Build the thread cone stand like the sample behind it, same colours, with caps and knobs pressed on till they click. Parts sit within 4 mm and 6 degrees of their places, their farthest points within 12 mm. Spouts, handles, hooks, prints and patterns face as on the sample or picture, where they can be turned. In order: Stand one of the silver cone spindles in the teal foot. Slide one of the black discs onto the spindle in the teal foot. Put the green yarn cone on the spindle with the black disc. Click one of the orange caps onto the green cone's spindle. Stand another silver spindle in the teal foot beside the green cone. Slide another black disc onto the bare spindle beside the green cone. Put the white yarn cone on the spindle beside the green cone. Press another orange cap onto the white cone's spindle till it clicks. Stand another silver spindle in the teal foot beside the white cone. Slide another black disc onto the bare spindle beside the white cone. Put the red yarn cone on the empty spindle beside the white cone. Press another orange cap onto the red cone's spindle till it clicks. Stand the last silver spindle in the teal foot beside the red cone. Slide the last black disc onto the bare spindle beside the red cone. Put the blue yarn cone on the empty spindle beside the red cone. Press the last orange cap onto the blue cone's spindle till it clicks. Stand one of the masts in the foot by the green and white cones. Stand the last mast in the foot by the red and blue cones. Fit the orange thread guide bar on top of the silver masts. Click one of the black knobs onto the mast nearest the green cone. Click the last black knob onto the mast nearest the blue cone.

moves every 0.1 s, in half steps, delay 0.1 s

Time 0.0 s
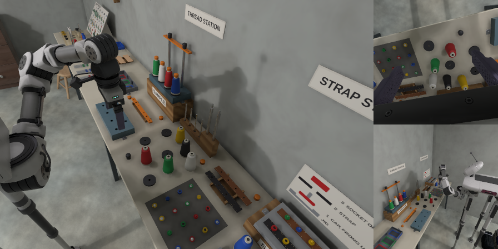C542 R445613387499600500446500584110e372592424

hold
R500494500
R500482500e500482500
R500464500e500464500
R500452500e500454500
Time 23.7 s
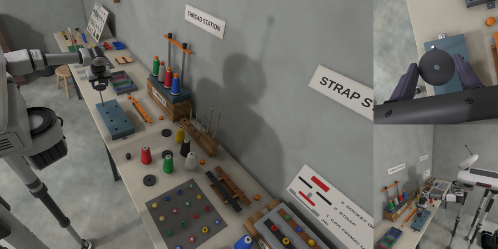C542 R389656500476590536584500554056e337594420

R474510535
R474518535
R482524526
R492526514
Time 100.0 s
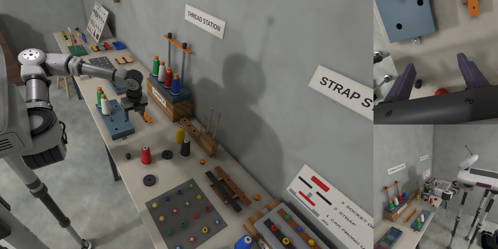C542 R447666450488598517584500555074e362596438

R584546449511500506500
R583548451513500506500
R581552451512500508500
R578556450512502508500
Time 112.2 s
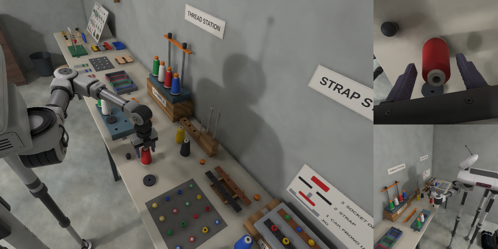C542 R462689414500600500584500554057e380618448

hold
hold
hold
R500500500500500500495
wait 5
R496474503
R492448510
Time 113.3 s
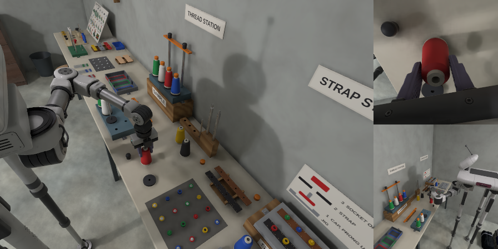C542 R462689414500600500584500554042e380618448

R478428524
R463422541
R451422553
R444430561e421476467
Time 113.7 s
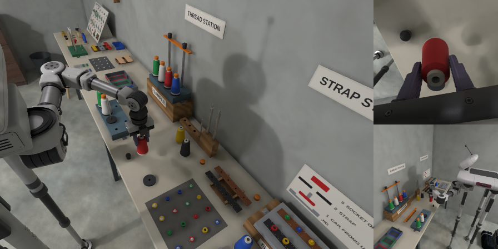C542 R457673420500600500584500554042e372611445

R440438563e423486465
R439442568500498502500e429494466
R437448570e435492465
R435452570
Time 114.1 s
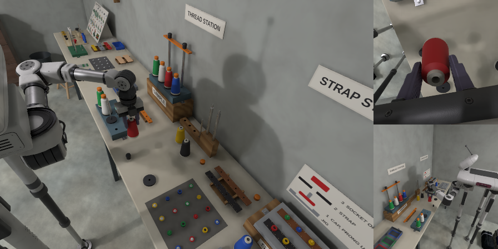C542 R444660433500600499584500555042e356607438

R432456573502500500500
R432458573
R432462573
R430466573500500502500
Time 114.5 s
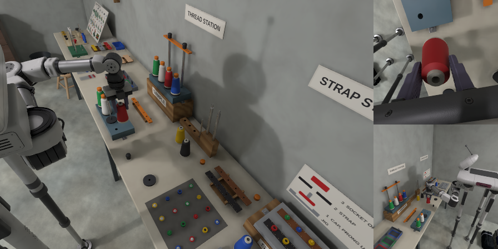C542 R428650450501600500584500554042e341606428

R428470576e470476467
R430474575e474470468
R435480570
R442486563
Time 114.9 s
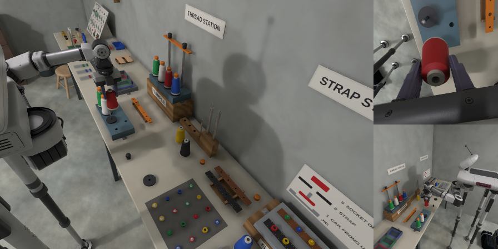C542 R415645464500600500584500554042e337602423

R455496546
R469504532
R484506515
hold
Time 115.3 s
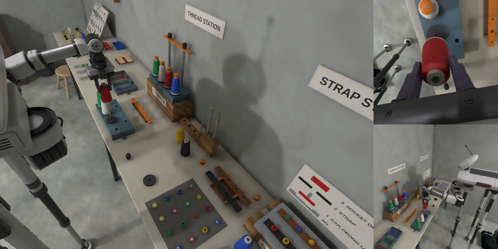C542 R406644473500600500584500554042e334603421

hold
hold
R502526502
R502554502
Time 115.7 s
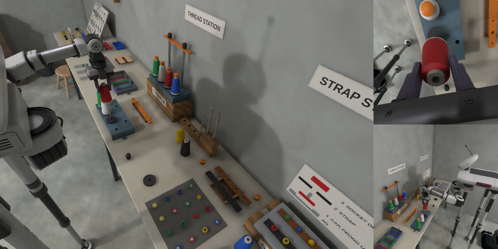C542 R406645473500600500584500554042e334603421

R502576502
R502582500
R502578498
R502568500
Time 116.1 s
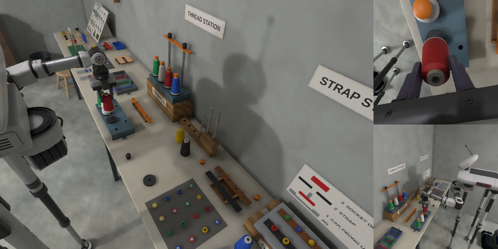C542 R406661473500600500584500554042e333610421

R500558500
R500548500
R500540498
R500534500
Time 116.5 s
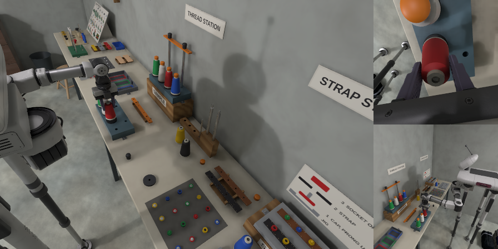C542 R406673473500600500584500555042e332616422

R500520500
hold
hold
R500504500500500500518
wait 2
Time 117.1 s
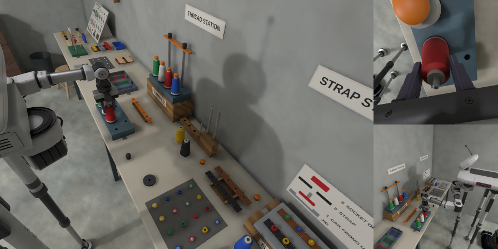C542 R406676473500600500584500555042e332618422

hold
hold
hold
hold
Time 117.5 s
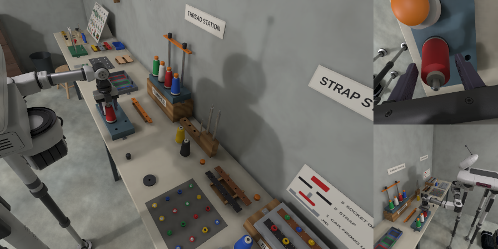C542 R406677473500600500584500555060e332618422

hold
R500472500e502496502
R500444500e502480500
R498430500
R500432498
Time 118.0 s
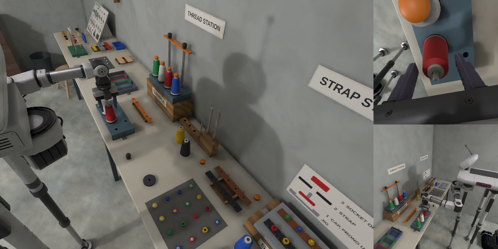C542 R406669473500600500584500555060e332615421

R506442489
R516460473500502502500
R531476448502504502500
R548486428504504501500
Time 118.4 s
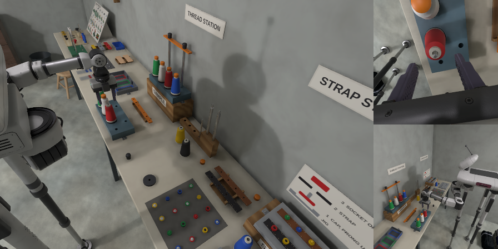C542 R408659470500600501584500554060e333610421

R561494420506504501500
R569502419507504503500
R575508422505504503500
R578510425504506501484
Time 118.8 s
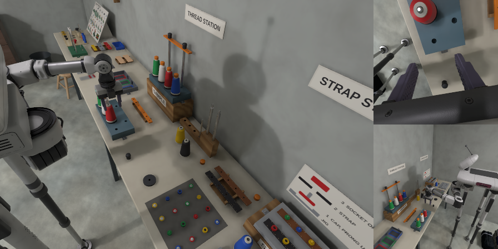C542 R420658454498600505586499552060e336606423

R581514431504506501500e563490548
R582516435507506503500
R587518438507506503500
R587520442507506503500
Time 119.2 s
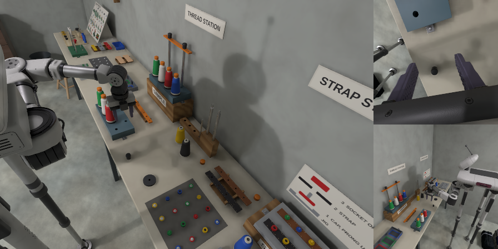C542 R437660440496599509588499548060e349602433

R590520445507506503500
R591522449506506501500
R593524453506506501500
R594526455507506503500
